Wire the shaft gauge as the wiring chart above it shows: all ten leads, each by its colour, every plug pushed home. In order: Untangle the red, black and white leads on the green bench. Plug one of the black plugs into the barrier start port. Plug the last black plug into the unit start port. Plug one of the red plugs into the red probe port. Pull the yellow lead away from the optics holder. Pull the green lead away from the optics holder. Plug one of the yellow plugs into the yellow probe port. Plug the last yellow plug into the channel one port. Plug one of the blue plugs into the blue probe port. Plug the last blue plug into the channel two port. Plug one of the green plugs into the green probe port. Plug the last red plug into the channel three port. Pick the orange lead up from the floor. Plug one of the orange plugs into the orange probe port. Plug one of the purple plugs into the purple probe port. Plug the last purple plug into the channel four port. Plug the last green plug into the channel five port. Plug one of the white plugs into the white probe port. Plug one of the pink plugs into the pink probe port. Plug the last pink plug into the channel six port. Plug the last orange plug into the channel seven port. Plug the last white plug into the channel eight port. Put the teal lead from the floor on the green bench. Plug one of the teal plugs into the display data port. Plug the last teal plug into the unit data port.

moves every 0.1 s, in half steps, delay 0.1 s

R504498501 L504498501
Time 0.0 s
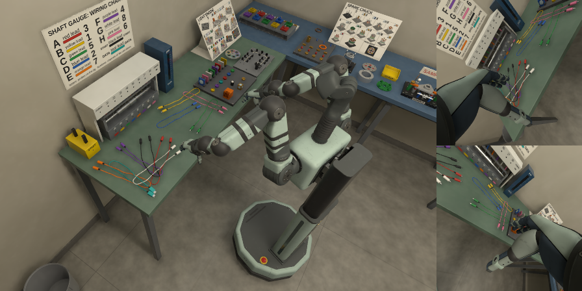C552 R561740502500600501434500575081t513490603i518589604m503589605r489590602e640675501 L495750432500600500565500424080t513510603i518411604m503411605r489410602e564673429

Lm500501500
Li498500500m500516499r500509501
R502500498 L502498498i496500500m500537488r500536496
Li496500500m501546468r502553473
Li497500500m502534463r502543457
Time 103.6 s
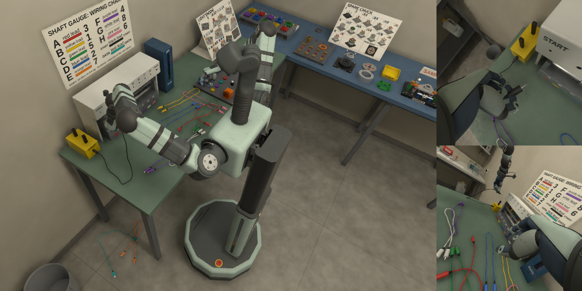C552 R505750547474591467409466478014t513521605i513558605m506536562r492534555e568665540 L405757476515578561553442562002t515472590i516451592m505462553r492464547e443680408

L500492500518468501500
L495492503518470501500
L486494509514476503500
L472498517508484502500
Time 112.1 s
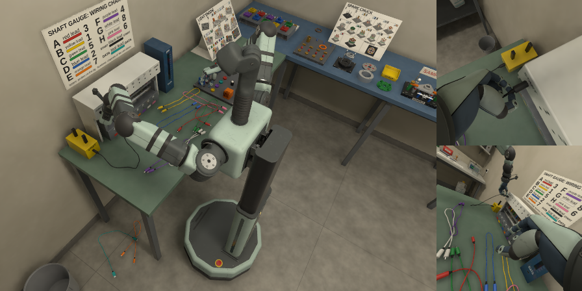C552 R505750547474591467409466478014t513521605i513558605m506536562r492534555e568665539 L390757487487564575539433564000t514468590i517458592m505463556r492466550e441689414

Li500506496
Lt501496498m500499498r500499498
L489488502
L492490500r500499499
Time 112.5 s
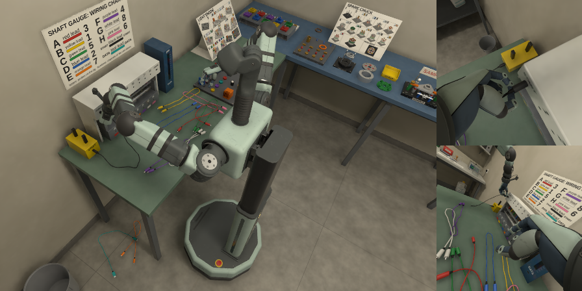C552 R505750546474591467409466478014t513521605i513558605m506536562r492534555e567665539 L390757488487565575538433564000t514467589i519460591m506463553r492465548e441690416

L494492499
L496492497
L496494497
hold
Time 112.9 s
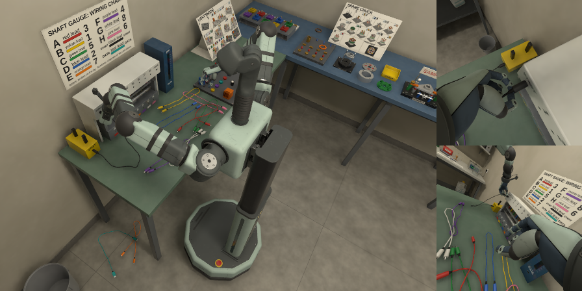C552 R505750547474591467409466478014t513521605i513558605m506536562r492534555e567666540 L390757487486564575539433564000t514467589i519460591m506462553r492464547e441689415

L496492497
hold
hold
Lt501499499i498502498m500500502r500500501
Lt500506501i497493500m500501506r500501504
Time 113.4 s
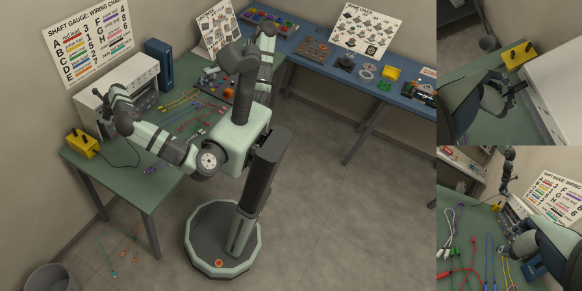C552 R505750547474591467409466478014t513521605i513558605m506536562r492534555e568665539 L390756487486564575539433564000t514467589i518459591m506462553r492464547e441689415

Lt501512502i496484501m500500507r500502507
Li497483501m500500505r500502507
Lt500508501i497486500m500500505
Lt500503500i499495500r500500502
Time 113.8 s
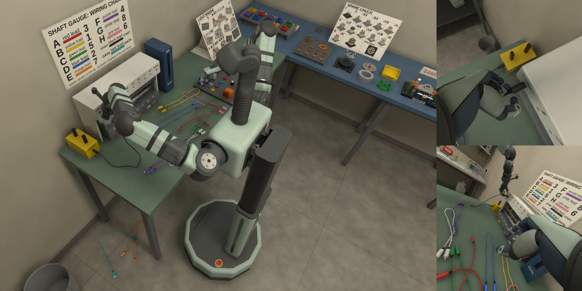C552 R505750547474591467409466478014t513521605i513558605m506536562r492534555e568665539 L390756488486564576539433564011t514477591i514444592m506463560r492467554e441689415

Lt500501499i500500499
Li500502500
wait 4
L503500496
Lm499501500
hold
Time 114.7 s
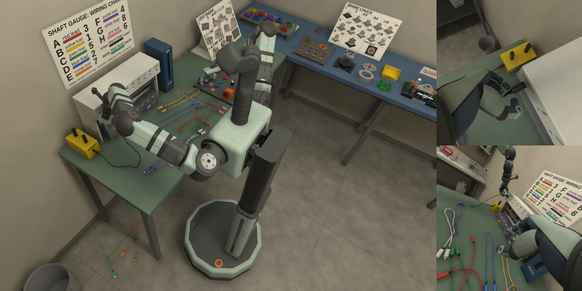C552 R505750547474591467409466478014t513521605i513558605m506536562r492534555e568665539 L390756487486564576539433564014t514479590i514442592m506463563r492466556e441689415

hold
L502494488
L506488481
L514480472m500499500
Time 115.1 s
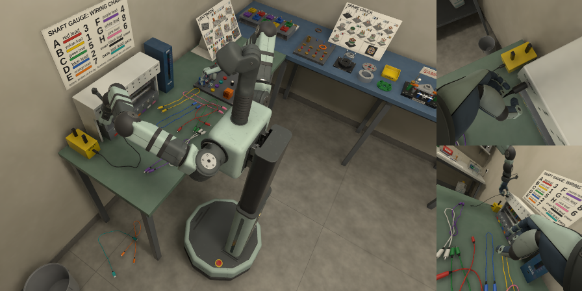C552 R505750547474591467409466478014t513521605i513558605m506536562r492534555e568665539 L390755486486564575539433564013t514479590i514442592m505464563r492466556e441688413

L525476466
L539476459500502500500
L548480454498506502500
L544486450493514503500
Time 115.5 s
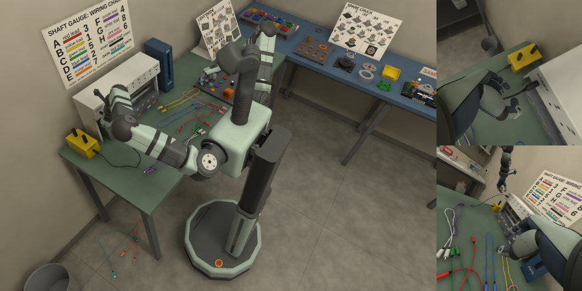C552 R505750547474591467409466478014t513521605i513558605m506536562r492534555e568665539 L397751479487564575540434563013t514479590i514442592m505463562r492466556e441683403

L537490448491522504500
L529496447487530506500
L523498445487536506500
L521498447486536508500e503498452
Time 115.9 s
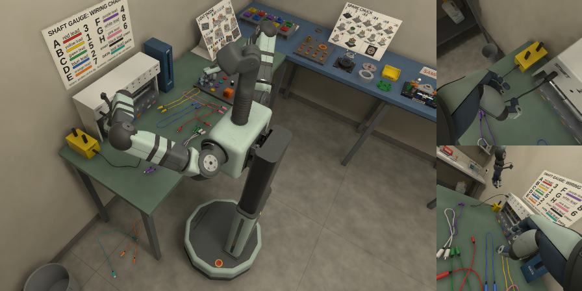C552 R505750547474591467409466478014t513521605i513558605m506536562r492534555e568665539 L404750468499570571555441559013t514479590i514442592m505463562r492466556e442680392

L521498445486536509500e504500450
L521498447486536509500
L521496445488536510500
L523498447487536512500
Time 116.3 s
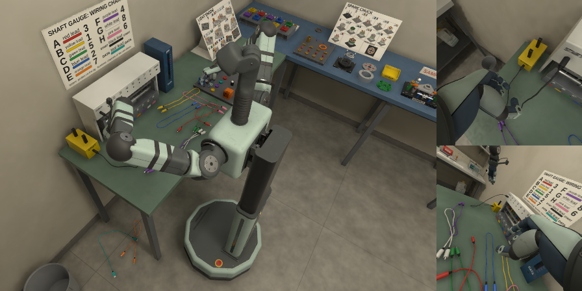C552 R505750547474591467409466478014t513521605i513558605m506536562r492534555e568665539 L408750458510576564571449549013t514479590i514442592m505463562r492466556e443680384

L523498447489536512500
L523498447489536512500
L523498445491536515500
L523498445491536515500
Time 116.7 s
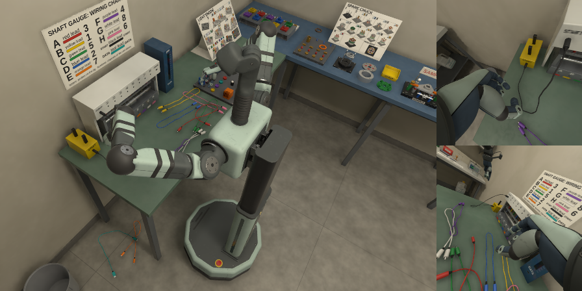C552 R505750547474591467409466478014t513521605i513558605m506536562r492534555e568665539 L413750448518582554586460533013t514479590i514442592m505463562r492466556e446680372

L523498447493536515500
L523498447493538515500
L523500447495538515500
L524500450495536515500
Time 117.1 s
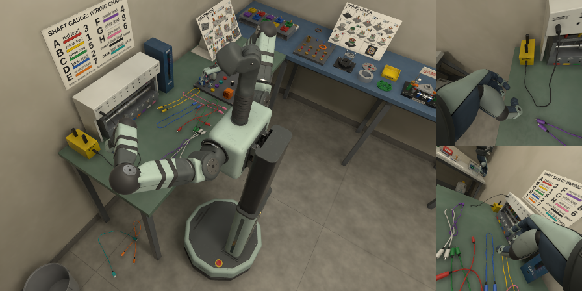C552 R505750546474591467409466478014t513521605i513558605m506536562r492534555e567665540 L418750436521587544595471510013t514479590i514442592m505463562r492466556e451685358

L524500452495536515500
L518498461497536516500
L514498470499536516500
L510498480499536516500
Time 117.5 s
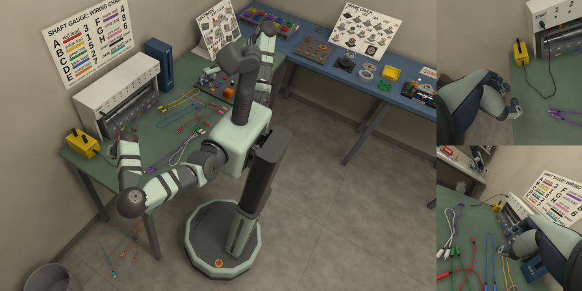C552 R505750546474591467409466478014t513521605i513558605m506536562r492534555e567665540 L422750427521591536597484482013t514479590i514442592m505463562r492466556e458698343

L509500487499536516500
L506500491501536516500
L506498491503536515500
L506498489505536515500
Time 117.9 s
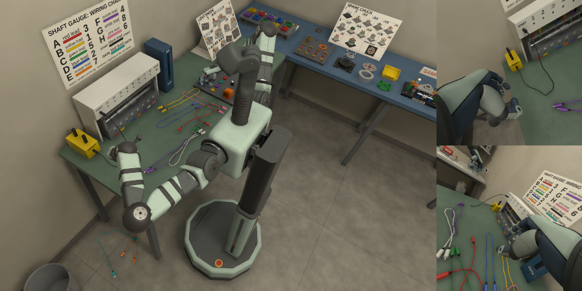C552 R505750546474591467409466478014t513521605i513558605m506536562r492534555e567666540 L423750424519593531591495458013t514479590i514442592m505463562r492466556e461709337

L506498489505536515500
L508500489505536515500
L508500491507536516500
L506500491507536516500e519534487
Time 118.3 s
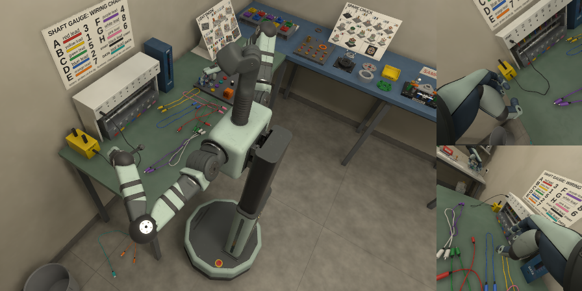C552 R505750546474591467409466478014t513521605i513558605m506536562r492534555e567666540 L424750422516594530577507436013t514479590i514442592m505463562r492466556e465720334

L506498489508536514500
L506500489510536512500
L506498491512536513500
L506500489512538513500
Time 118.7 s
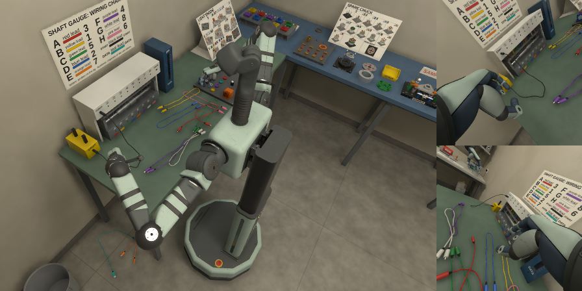C552 R505750546474591467409466478014t513521605i513558605m506536562r492534555e567666540 L425750421515593532559518421013t514479590i514442592m505463562r492466556e468724332

L506500489512538513500
L506500489512536511500
L506500489513534509500
L506498491511528506500
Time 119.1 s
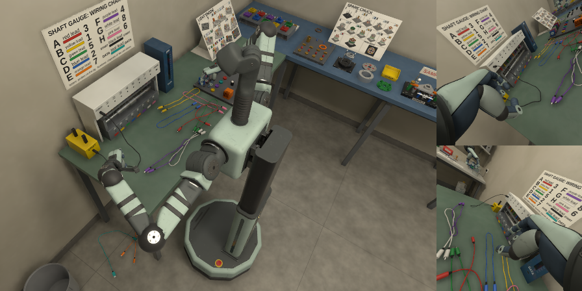C552 R505750546474591467409466478014t513521605i513558605m506536562r492534555e567666540 L426750419516592537532530410013t514479590i514442592m505463562r492466556e470727332

L503498494507520505500
L503500496504512503500
hold
hold
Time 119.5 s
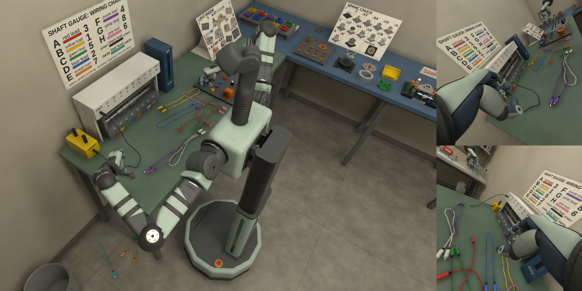C552 R505750546474591467409466478014t513521605i513558605m506536562r492534555e567666540 L426750418518591538522534409013t514479590i514442592m505463562r492466556e469727332

hold
hold
hold
L504498503
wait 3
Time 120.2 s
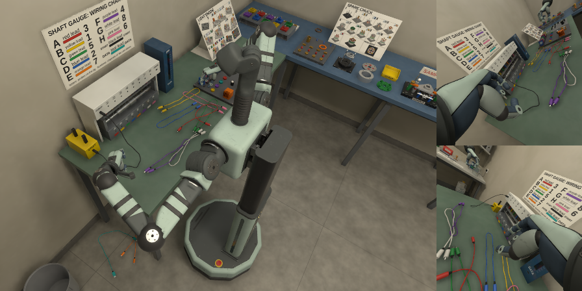C552 R505750546474591467409466478014t513521605i513558605m506536562r492534555e567666540 L426750418518591538522534409013t514479590i514442592m505463562r492466556e469726332

B500503500
B500512499
B500526499
B500539499
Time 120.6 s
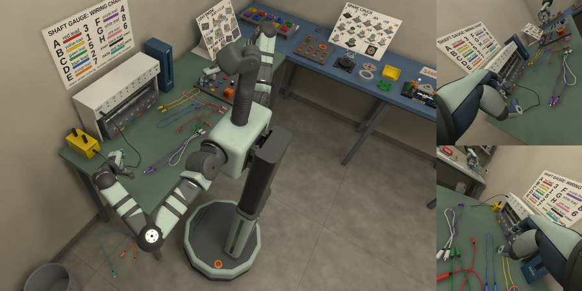C552 R504750545474591467409466478014t513521605i513558605m506536562r492534555e567666538 L426750417517591538522534408013t514479590i514442592m505463562r492466556e468726330

B500550499
B500557499
B500560499
B499558498
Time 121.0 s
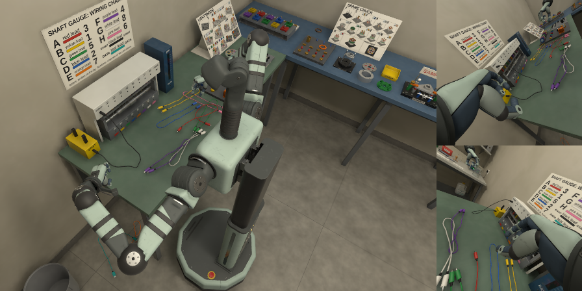C552 R490750523474591467409466478014t513521605i513558605m506536562r492534555e554665516 L412750395518591538522534409013t514479590i514442592m505463562r492466556e455726309

B499553498
B500545499
B500535499
B500522499
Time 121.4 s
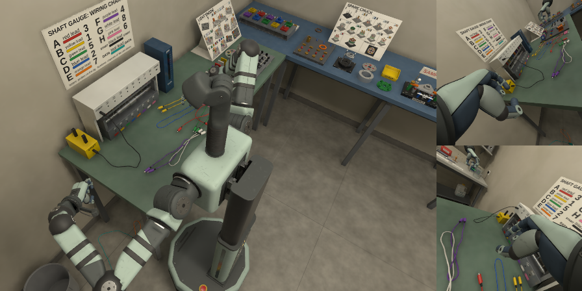C552 R481750506474591467408466478014t513521605i513558605m506536562r492534555e544666500 L402750379518591538521534409013t514479590i514442592m505463562r492466556e444726293

hold
hold
hold
hold
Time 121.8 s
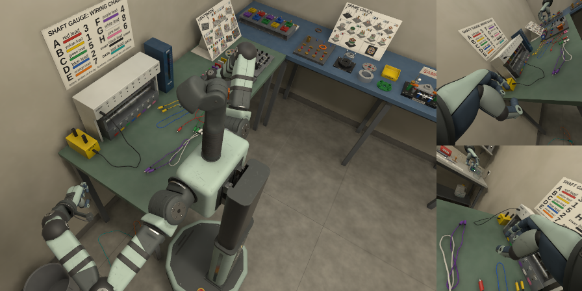C552 R481750505474591467408466479014t513521605i513558605m506536562r492534555e543666498 L401750378518591538521534408013t514479590i514442592m505463562r492466556e443726291

hold
hold
hold
hold
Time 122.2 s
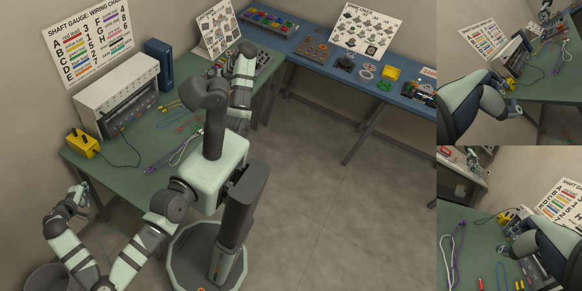C552 R480750505474591467408466478014t513521605i513558605m506536562r492534555e543666498 L401750378518591538521534409013t514479590i514442592m505463562r492466556e443726291

hold
hold
R502520509498506498500e481510513
R500546518497512493500e467524524
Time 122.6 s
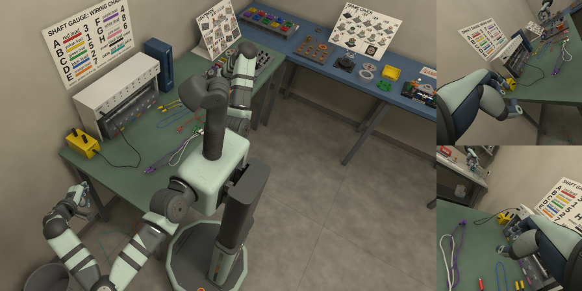C552 R481750506474591467408466479014t513521605i513558605m506536562r492534555e543666498 L401750378518591538521534408013t514479590i514442592m505463562r492466556e443726291

R498574532494518489500e466544538
R496592542492522488500
R499602547492526488500
R501604547491526486500e499578547
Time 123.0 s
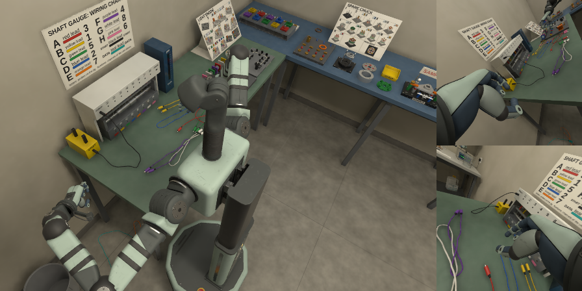C552 R479766512477591466404473493014t513521605i513558605m506536562r492534555e537674505 L401750378518591538521534408013t514479590i514442592m505463562r492466556e443726291

R501598545491526486500
R500590541490528488500
R500572531488530487500
R500554522486532487500
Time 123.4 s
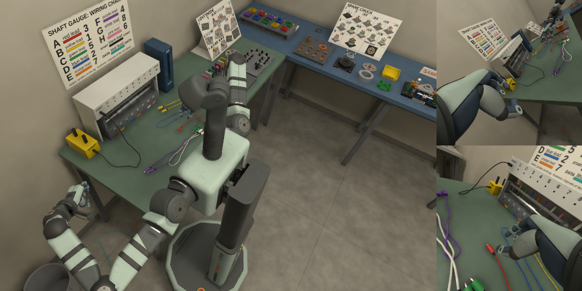C552 R479788522479590462403484517014t513521605i513558605m506536562r492534555e537692514 L401750378518591538521534408013t514479590i514442592m505463562r492466556e443727291

R499536516484534487500
R500528512484534489500
R499528506483530491500
R498532500485526493500
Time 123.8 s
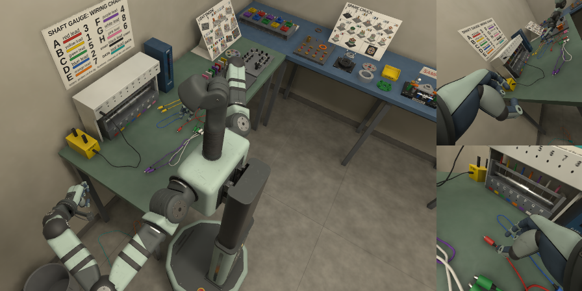C552 R478795525477587457408496540014t513521605i513558605m506536562r492534555e537697516 L401750378518591538521534408013t514479590i514442592m505463562r492466556e443726291

R496534491491516494500
R494532487496508497500
R496520491
R501506496500502500500
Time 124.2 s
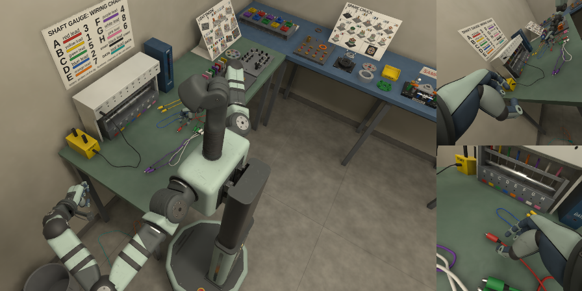C552 R477801523476586455412500547014t513521605i513558605m506536562r492534555e535700517 L401750378518591538521534408013t514479590i514442592m505463562r492466556e443726291

hold
R502498498
hold
Rt500497501i500505501
Rt499488502i499515502
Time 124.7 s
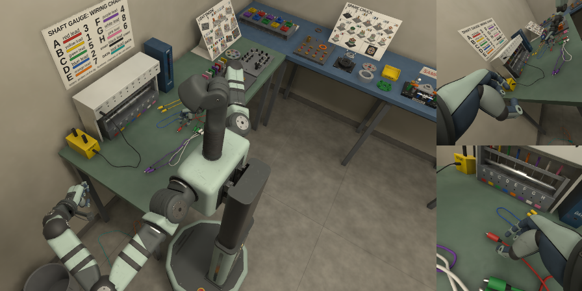C552 R477802523476586455412500547014t513521605i513558605m506536562r492534555e535701517 L401750378518591538521534408013t514479590i514442592m505463562r492466556e443726291

Rt500477500i500524500
Rt500474498i500525498
Rt501480497
hold
